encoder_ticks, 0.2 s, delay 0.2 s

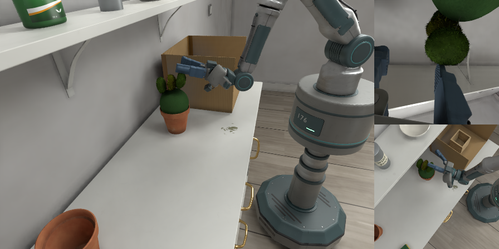R joints 14 41 121 11 -87 -2, 684 -208 278, 88 -41 25, 42 91 2, 90. Torso joints 237. Camera 994 545 563, -33 -76 -56, -90 43 -6
2202,2514,3430,2177,1055,2020,90,237

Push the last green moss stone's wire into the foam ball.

2203,2540,3420,2176,1040,2023,90,237
